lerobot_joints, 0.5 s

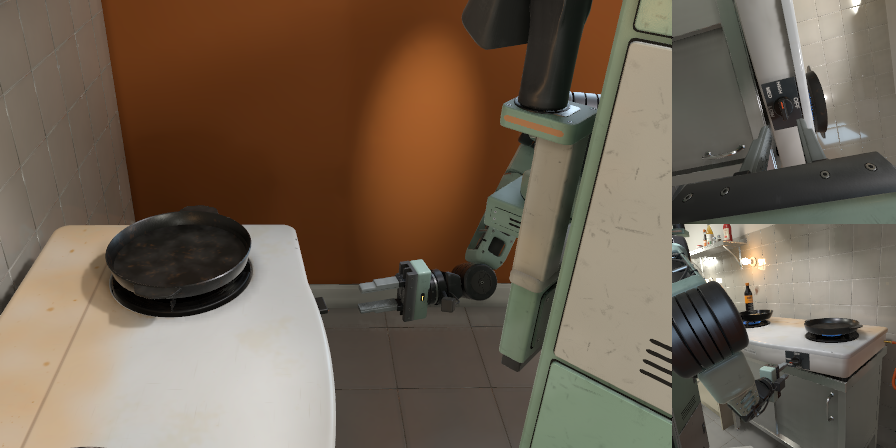R joints 62 105 19 117 -107 -54 -121, 521 -21 763, 52 85 0, 0 0 100, 36. Torso joints 735. Camera -111 766 1517, 58 -64 -51, -73 -68 2
{"j1.pos": 61.5, "j2.pos": 104.8, "j3.pos": 19.4, "j4.pos": 117.1, "j5.pos": -107.5, "j6.pos": -54.2, "j7.pos": -121.0, "grip.pos": 33, "t1.pos": 735.4}

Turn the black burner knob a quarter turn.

{"done": true}
